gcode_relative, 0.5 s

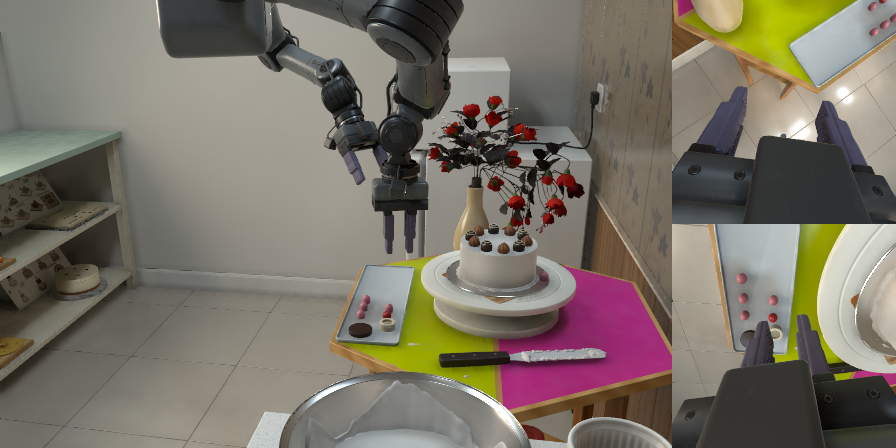R 310 -201 132, -1 -1 -100, 100 0 -1, 26. L 299 110 183, 32 -53 -78, -85 -52 0, 70. Base. Camera 150 -1261 553, 4 94 -33, 100 -5 -3

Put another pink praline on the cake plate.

T1 G91 G1 X-50.6 Y30.8 Z-69.6 A-1.7 B-1.0 C-13.2 S26.3
